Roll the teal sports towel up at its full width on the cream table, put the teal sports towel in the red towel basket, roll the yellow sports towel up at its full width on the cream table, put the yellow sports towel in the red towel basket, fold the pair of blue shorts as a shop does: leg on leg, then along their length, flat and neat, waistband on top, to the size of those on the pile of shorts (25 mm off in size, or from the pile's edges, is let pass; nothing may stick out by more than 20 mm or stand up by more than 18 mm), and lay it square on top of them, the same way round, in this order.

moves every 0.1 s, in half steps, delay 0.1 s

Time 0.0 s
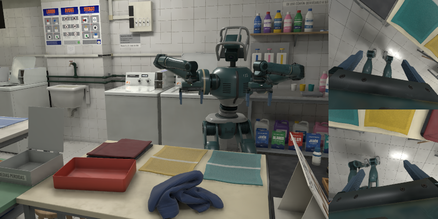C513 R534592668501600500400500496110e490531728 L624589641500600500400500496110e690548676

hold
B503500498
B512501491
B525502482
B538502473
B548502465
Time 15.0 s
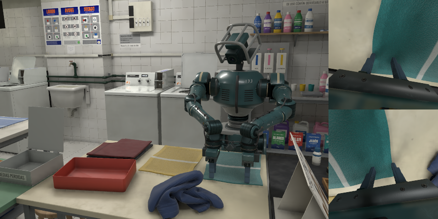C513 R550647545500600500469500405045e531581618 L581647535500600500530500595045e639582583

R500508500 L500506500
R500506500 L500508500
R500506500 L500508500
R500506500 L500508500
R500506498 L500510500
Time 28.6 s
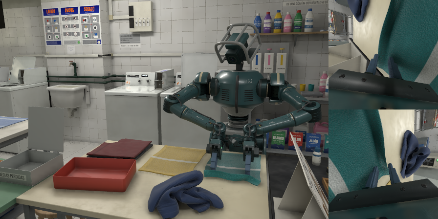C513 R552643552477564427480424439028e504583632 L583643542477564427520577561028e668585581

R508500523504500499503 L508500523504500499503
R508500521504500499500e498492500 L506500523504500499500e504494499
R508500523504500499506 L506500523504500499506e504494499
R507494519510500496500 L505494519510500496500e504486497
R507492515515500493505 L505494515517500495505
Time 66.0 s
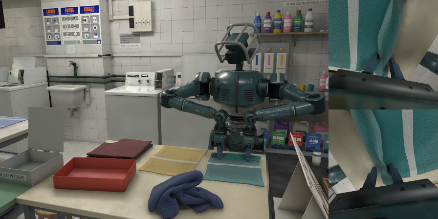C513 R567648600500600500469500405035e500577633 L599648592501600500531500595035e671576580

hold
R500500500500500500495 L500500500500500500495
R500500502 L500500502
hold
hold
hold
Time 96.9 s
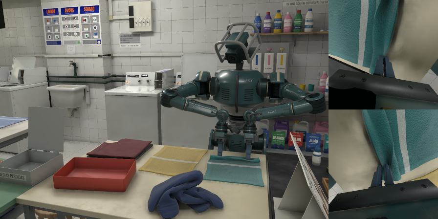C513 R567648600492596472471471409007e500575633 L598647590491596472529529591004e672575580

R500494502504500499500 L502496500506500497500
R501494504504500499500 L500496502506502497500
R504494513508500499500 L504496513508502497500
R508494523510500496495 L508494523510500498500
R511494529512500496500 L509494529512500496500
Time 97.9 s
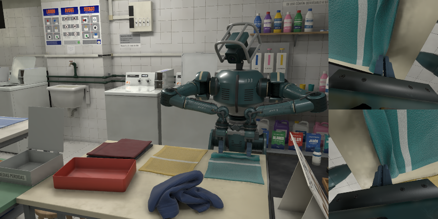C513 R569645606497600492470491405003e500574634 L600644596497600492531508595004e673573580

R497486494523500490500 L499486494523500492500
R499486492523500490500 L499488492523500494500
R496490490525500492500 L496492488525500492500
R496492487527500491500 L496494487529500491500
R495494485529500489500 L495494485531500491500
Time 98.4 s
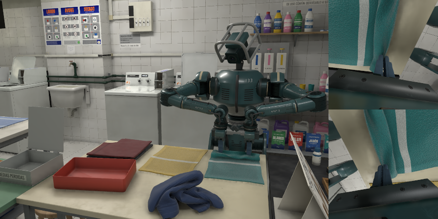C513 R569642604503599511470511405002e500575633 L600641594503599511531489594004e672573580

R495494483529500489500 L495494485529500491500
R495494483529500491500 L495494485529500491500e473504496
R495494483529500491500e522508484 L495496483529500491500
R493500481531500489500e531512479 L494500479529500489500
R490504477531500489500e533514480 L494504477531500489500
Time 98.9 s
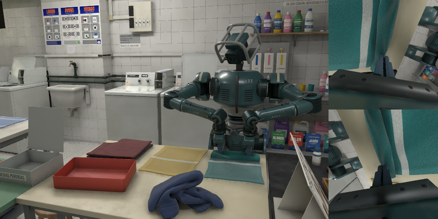C513 R567640600511592537472538412002e505578630 L599640590511592537529461588004e666575580

R492508475531500491500 L492506475533500489500
R492506475529500491500 L492508475531500491500
R493506481523500492500 L495508481523500492500
R493510485515500493500 L496510487515498495500
R496512488512500496500 L496512488512500496500
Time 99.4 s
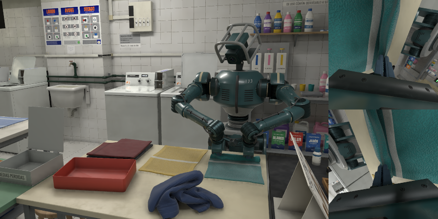C513 R565642594519578559476562425002e515583624 L597641584519578560524437574004e654581580

R496512490510500498500 L498510488510500496500
R497506494506500499500 L499506494506500497500
R500502498 L500502498
hold
hold
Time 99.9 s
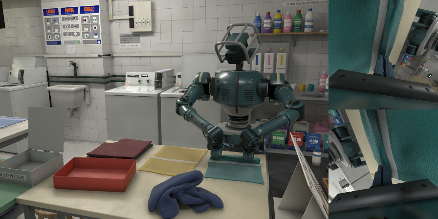C513 R565644592520573565478568430002e520585623 L596643582521573565523432569004e649584581

R497504494 L499504496
R496506490 L499508492498500500500
R496506490 L498510490
R497506492498502502510 L499508492496500501510
R497502496496502503500 L499502496496500501508
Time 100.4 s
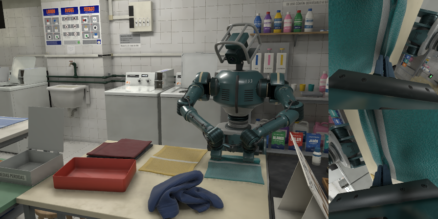C513 R564645590520574565478568430002e522586622 L596644580520574564523432570005e648584582

R500496500496500501518 L500496500496500501514
R502492502494500501500 L498492502494500501500
R501492504494500501512 L501492504494500501516
R500490502488500504500 L500492502488500504500
R500490500481500507509 L500490500481500507509
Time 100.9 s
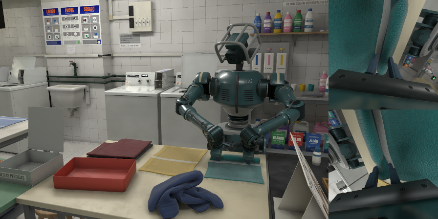C513 R564644591520576561477565427032e520585623 L596643580520577561523436573032e649583581

R500488498477500508500 L500488498477500508500
R500490500479500508509 L500488498477500508509
R500490498479500508500e473472511 L498490498477500508500e528474495
R500490498477500508503 L500490498477500508503e526472496
R500492502475500508500 L500492502475500508500
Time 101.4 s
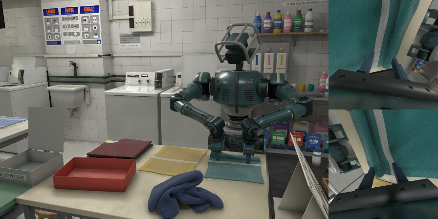C513 R564641590515588546473548417050e512579626 L596641580514588545527452584050e658578580

R501496506473500509500 L501496506473500509500
R501498508471500509500 L501498508473500509500
R501498508471500511505 L503496508473500509505
R503496506473500511500 L503496506473500509500
R503496506473500509500 L501496506471500509500
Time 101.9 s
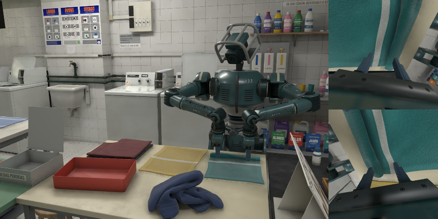C513 R564640592506598520470521407058e504573630 L596639582507598521530478593058e667572579

R501496506473500509500 L501496506471500509500
R501496506471500511500 L501496508471500509500
R503500506473500511500 L503500506473500509500
R501506506475500508500 L503504504475500508500e510490500
R501508504475500508500 L501506504475500508500
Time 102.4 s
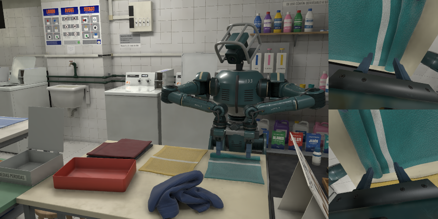C513 R565639593498600495469495405058e500570633 L597639583498600495530505595058e671569580

R501508504475500508500 L501506506475500508500
R501506506475500510500 L503506506475500506500
R501506506475500510497e502492498 L503506506475500506497e500502498
R501506504475500510500 L501506506475500508500
R501506504477500508500 L501506504477500508500
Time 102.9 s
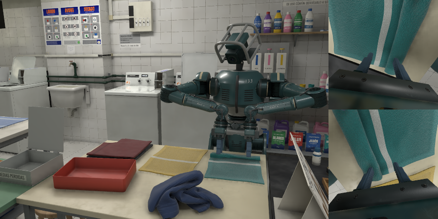C513 R565641594492596475470474408055e500569633 L597640584492596475529526592057e672569580

R501504504487500504500 L500502502487500504500
L500502502
R500500500
L500500500500500500500
L500500500
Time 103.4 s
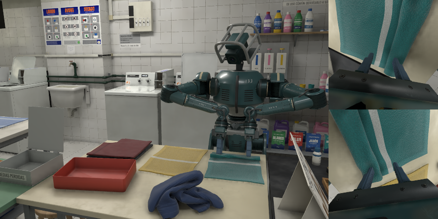C513 R565641595489593465471463412055e501569632 L597641585489593464528537588055e672570580

hold
hold
R504498513498498500495 L504498513500500500495
R508496525498498500490 L509496527500500500490
R511494533 L510494533e494492499
R511496533500500502497 L509496531500500500496e494492499
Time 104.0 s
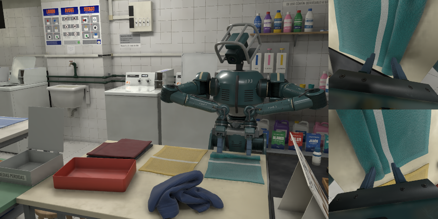C513 R566641598489593464472462412045e501569633 L598641589489593464528537588045e672570580

R511504531502500502500 L509502529502500500500e494500499
R509512529504500499496 L509510529504500497497e498510498
R509514527504500497500 L509514529506500497500e498512498
R508514525504500497500 L507514527
R507518517504500499500 L507518517504500499500
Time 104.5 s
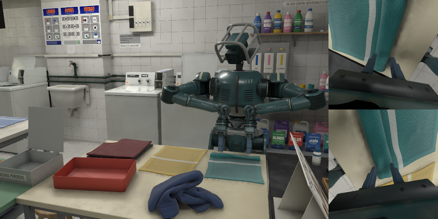C513 R569643607490594466472465411038e502571632 L601643597490594467528535589039e670571580

R501518508504500499500 L503518508
R500520502 L500520502504500499500
R500518500504500499487 L500518502504500497487
R500514498508500499500 L499514496508500497500
R497510494510500496478 L499510492510500496479
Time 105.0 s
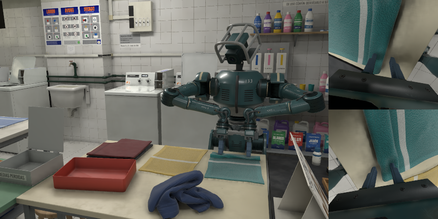C513 R570647608490595469472468410033e502574631 L601647598491595470529532590033e670573580

R497506492 L497506492506500499500
R497502492500500500490 L497502494500500500489
R499502496494500501500 L499502496494500503500
R500502498492500503497 L500502498492500503500
R500502500494500503500
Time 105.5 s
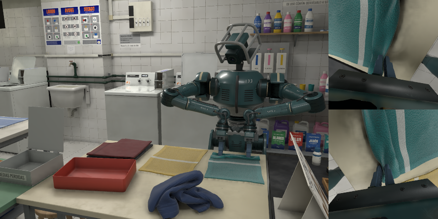C513 R569648606490595470471468410007e502575632 L601648596490595470529531590007e670574580

L500502498498500500500
hold
L500500500500500500495
hold
hold
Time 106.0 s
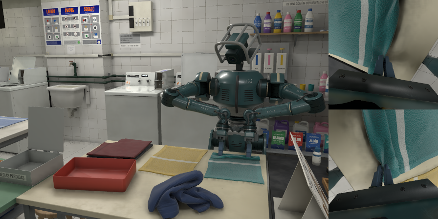C513 R569648606490594468472467410007e502575632 L601648596490595469529532590005e670574580

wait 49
R500498500504500497500 L500498500504500497500
R500494502508500497500 L500494502506500497500
R500494502512500496500 L500492502508500499500
R500494502512502496500 L500492500512500498500
R500488498517502493490 L499488496517500493500
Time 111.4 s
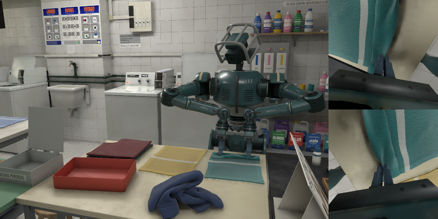C513 R569647607492596474471473408006e501574632 L601647597491596473529528591004e671573580

R499480494525500490500 L499482494525500490500
R499476492531500489500e491482506 L499478492529500491500
R499476492531500489500e500482500 L499478492531500491500
R498482488529500489500 L496482488529500491500
R495488485529500489500 L493488485529500491500
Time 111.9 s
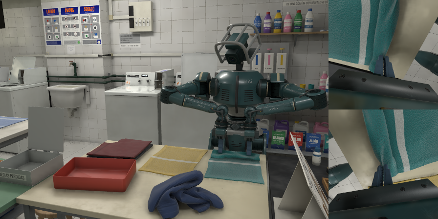C513 R569643605498600494470494405004e500571633 L601642595499600494530507595004e672570580

R495490483529500489500 L495492483529500491500e488498498
R495490483527500491500 L495492483529500491500
R495490483527500491500 L495490483527500491500
R495492483527500489500 L493492481527500491500
R492496475529500489500 L491496473529500491500
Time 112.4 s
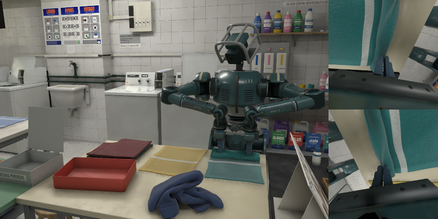C513 R567639600507597522470523407004e502573631 L599639590507597521530478593004e668571580

R489502467531500491500 L490502467531500491500
R488506463533500490500 L490506465533500490500
R488506463531500489500 L490506465531500489500
R489510469525500490500 L491510469527500491500
R490514475521500492500 L492516475521500492500
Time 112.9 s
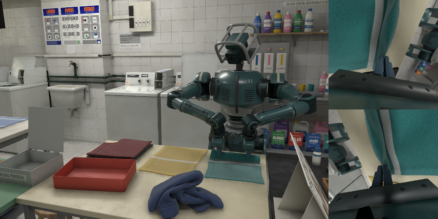C513 R565640593515588546473548416004e510578626 L596639583515588545527453584004e659576579

R492516477519500495500 L494518477517500495500
R492516477517500495500 L494518479515500493500
R493516485512500496500 L495516483512498496500
R497514492506500499500 L497514492508500497500
R497512496504500499500 L499510496504500499500
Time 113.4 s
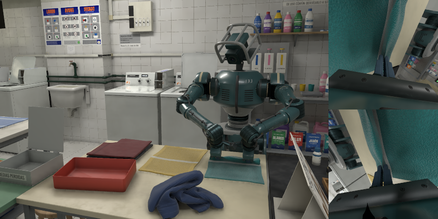C513 R563644587519578559477562425004e522583622 L594644577519579559524438575004e648582581

R499512496504500499500 L499510496504500497500
L501508496
L500504500
hold
hold
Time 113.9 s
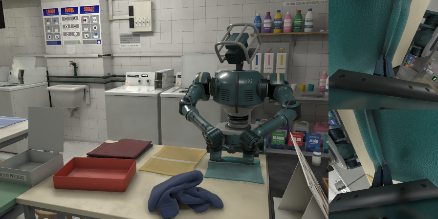C513 R563646586519577561477564427004e525585621 L594645576520577561523436573004e645584582

R498500498500500500510 L500500498500500500510
R497498496500502500512 L499498496502500500512
R497496494 L497496494
R499496492500500500504 L497496494500500500503
R498494486494500503500 L496494488492500503500
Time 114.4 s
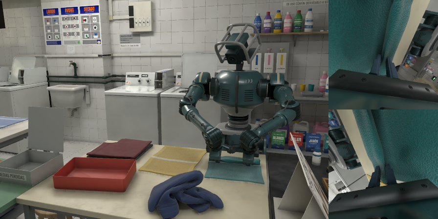C513 R562646586520577561476564427016e525585621 L594645575520576561523435573016e644584582

R495492481487500504503 L495492481485500507503
R492488479481500505500e482474499 L494490477481500507500e515474491
R492488479481500505506 L492488477481500505506
R493484485477500508500 L495484483477500506500
R496480490471500511506 L498480490471500509506
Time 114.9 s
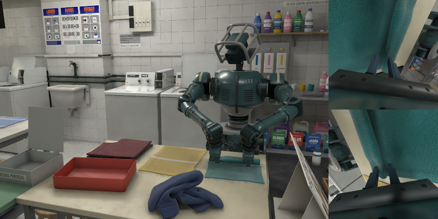C513 R561643581517584552474554420028e523580621 L592643571516584552526446580028e646579581

R497476494467500511500 L499476494467500510500
R499476496469500511500 L497474496469500509500
R501482506471500511500 L501480506471500509500
R507488515473500509503 L505488515473500511503
R508492523473500509500e461472523 L508492523473500509500e544474499
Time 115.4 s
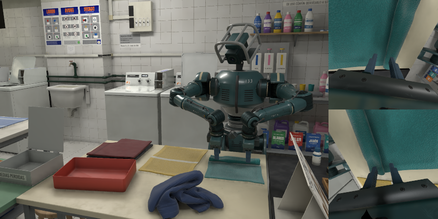C513 R561638580508596527471529409034e511572625 L592637570509596527529471591034e657571579

R508492523475500508500 L506492523473500509500e539474502
R508492523475500508500 L506492523475500508500e533476503
R508492523475500508503 L506492523475500508503
R508492523475500508500 L508492523475500508500
R508492523475500508500 L506490523475500508500
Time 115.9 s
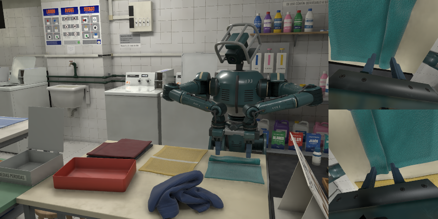C513 R563636586501600503469504405040e503566631 L594636576501600503530496595040e667565579

R508500525475500508500 L508498525475500508500
R508508525477500508500 L508506525477500506500
R509510527477500510500 L509512527477500506500
R508510525477500510503 L509512527479500508503
R507512527477500510500 L509512529479500508500
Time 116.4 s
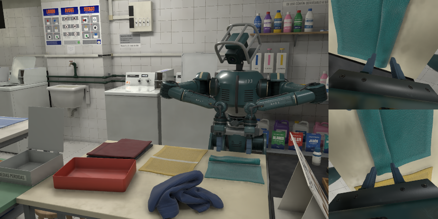C513 R565636592494598481470480407040e500564633 L596636582494598481530520593040e671563580

R506512525481500507500 L508508525479500506500
R505506517488500504500 L505506515487500504500
R503502506 L501502506
L500500500500500500500
R500502498500500500500 L500500500
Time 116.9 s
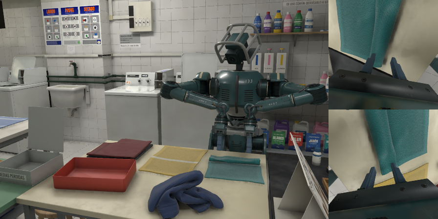C513 R566638597490594468471466410043e501564633 L598637587489594468528534590043e671564580

hold
hold
hold
R496496478504500499500 L498498478504500497500
R493494457510500496500e505490495 L495496456510500496500e509488503
R492494442512500496500 L495496444512500496500e511488502
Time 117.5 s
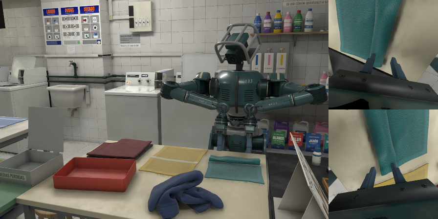C513 R566638596490594468471467410043e501564632 L598637586490594469529533590043e672564580

R492496442512500496497 L495496446512500496497e506494501
R493496444512500496500 L495496448512500496500e500500500
R493494444511500494500 L493494446510500498500e494500499
R493498446512500496500 L493498448512500496500e496500499
R491496445510500496500 L493498446512500496500
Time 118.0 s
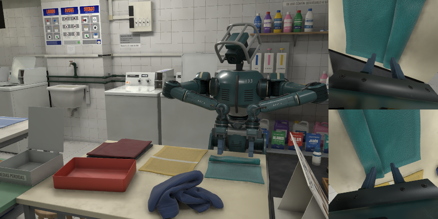C513 R564636580494598480470479407040e505564629 L596636570494598479530522593040e672563580

R490502449510500496500 L491502449510500496500
R486508452508500497500 L488508453508500497500
R485512456508500497500 L487514456508500497500
R484510454508500497500 L487514456510500498500
R485512456510500496500 L486512454510500498500
